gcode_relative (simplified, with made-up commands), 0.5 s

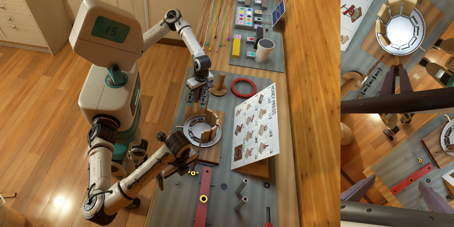R 360 -360 319, 0 0 -100, 79 61 0, 128. L 438 128 198, -1 0 -100, -80 -60 0, 11. Base. Camera 365 -685 1178, -5 58 -81, 100 9 0

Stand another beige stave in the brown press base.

T2 G91 G1 X9.6 Y-120.5 Z9.3 A0.0 B-0.1 C19.4 S0.0
